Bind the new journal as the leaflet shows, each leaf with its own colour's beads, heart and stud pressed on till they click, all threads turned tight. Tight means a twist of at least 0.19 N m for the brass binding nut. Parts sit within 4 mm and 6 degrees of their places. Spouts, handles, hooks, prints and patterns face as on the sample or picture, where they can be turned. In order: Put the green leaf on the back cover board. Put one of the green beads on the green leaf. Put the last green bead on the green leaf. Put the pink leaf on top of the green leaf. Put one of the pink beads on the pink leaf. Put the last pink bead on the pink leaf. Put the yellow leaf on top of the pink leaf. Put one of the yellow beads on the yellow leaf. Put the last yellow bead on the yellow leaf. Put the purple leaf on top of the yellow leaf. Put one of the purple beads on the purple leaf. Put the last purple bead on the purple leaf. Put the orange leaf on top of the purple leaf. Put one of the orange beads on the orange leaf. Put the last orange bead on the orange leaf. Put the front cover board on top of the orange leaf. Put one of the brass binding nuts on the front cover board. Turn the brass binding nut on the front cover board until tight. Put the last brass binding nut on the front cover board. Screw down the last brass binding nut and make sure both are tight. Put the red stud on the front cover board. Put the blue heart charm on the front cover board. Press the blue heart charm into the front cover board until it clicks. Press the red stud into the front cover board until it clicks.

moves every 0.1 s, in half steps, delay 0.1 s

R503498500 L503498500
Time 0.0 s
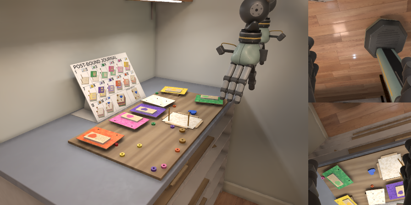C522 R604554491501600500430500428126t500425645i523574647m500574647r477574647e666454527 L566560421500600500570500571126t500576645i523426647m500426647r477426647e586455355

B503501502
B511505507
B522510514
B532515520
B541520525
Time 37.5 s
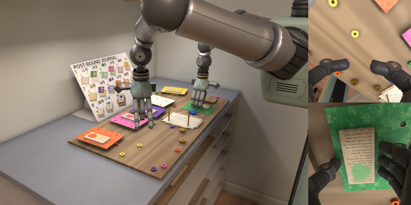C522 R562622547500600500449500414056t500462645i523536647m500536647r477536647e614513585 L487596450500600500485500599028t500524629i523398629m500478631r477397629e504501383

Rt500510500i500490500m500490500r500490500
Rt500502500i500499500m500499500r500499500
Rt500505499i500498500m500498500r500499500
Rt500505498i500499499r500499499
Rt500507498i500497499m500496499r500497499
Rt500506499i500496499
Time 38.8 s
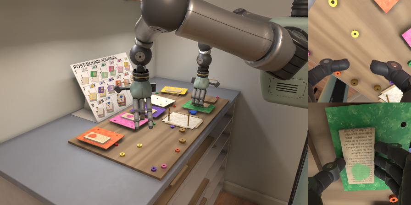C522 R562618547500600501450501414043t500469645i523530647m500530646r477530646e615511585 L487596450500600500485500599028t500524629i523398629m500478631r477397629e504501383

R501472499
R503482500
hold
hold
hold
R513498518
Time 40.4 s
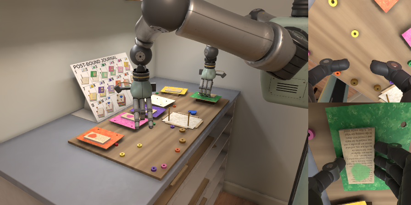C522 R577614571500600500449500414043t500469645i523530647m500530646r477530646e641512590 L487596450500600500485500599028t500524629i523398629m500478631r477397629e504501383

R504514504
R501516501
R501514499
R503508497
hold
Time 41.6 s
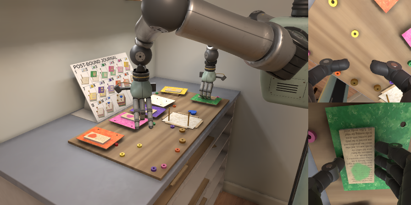C522 R577616572500600500449500414045t500468645i523531647m500531646r477531646e641514591 L487596450500600500485500599028t500524629i523398629m500478631r477397629e504501383

R499470493t500496500i500504500m500504500r500504500
R496472487t500493500i500507500m500507500r500508500
R489478480t500490500i500509500m500510500r500510500
R487486476t500488500i500511500m500512500r500512500
R492494483t500487500i500512500m500512500r500512500
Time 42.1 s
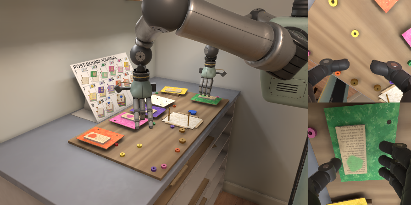C522 R575611568500600500449500414064t500459645i523540647m500540647r477541646e639511590 L487596450500600500485500599028t500524629i523398629m500478631r477397629e504501383

R499498493t500487500i500512500m500512500r500512500
R501498499499498501500t500487500i500512500m500512500r500512500
Rt500487500i500512500m500512500r500512500e499494499
Rt500487500i500512500m500512500r500512500
Rt500486500i500511500m500511500r500511500
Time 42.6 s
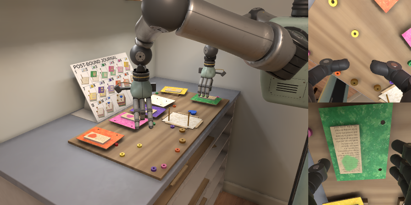C522 R575611568500600499450500413104t500439645i523560647m500560647r477561647e639510590 L487596450500600500485500599028t500524629i523398629m500478631r477397629e504501383

Rt500488500i500511500m500511500r500510500
hold
hold
R501498499500502500500
hold
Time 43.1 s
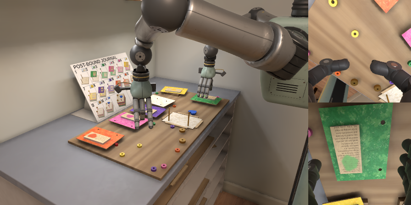C522 R575611568500600499449499414123t500430645i523570647m500570647r477569647e639510590 L487596450500600500485500599028t500524629i523398629m500478631r477397629e504501383

hold
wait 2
R501504499
R501520499
R501536499501502499500
R503542497
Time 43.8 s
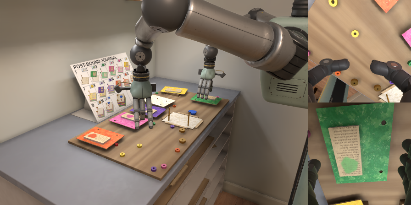C522 R575616568501600500448500414123t500429645i523570647m500570647r477569647e637512590 L487596450500600500485500599028t500524629i523398629m500478631r477397629e504501383

R503538500
R503528500
R504518499
hold
hold
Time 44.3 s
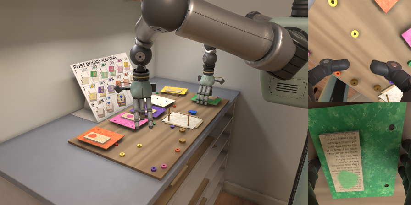C522 R575622568501600500448500414123t500429645i523570647m500570647r477569647e635515590 L487596450500600500485500599028t500524629i523398629m500478631r477397629e504501383

hold
R500498500500500503500t500503500i500498500m500498500r500497500
R500498500500498503500t500505500i500496500m500496500r500495500
R501498499m500496500r500495500
Rt500503500i500497500m500496500r500496500
Rt500502500i500497500m500496500r500497500
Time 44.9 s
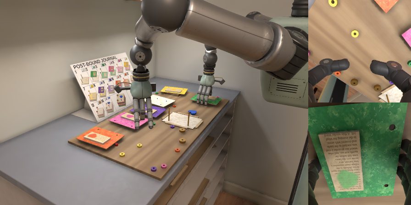C522 R575622568500600500449500414115t500433645i523566647m500566647r477564647e636515590 L487596450500600500485500599028t500524629i523398629m500478631r477397629e504501383

Rt500498500i500497500r500501500
Rt500500501i500501500m500501500r500499500
Rt500504501i500501500m500501500r500498500
Rm500500501
R501498499i500498500m500498500r500497500
Rm500497500r500496501
R501496499t500503500
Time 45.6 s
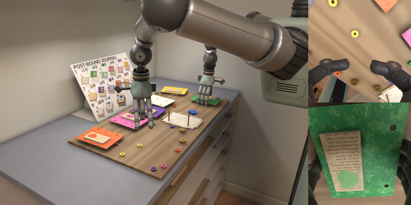C522 R575622568500600500449500414112t500434646i523564647m500563647r477563646e636515590 L487596450500600500485500599028t500524629i523398629m500478631r477397629e504501383

R501490499t500504500r500496501
R501484499
R501478499
R501472499
R501466499
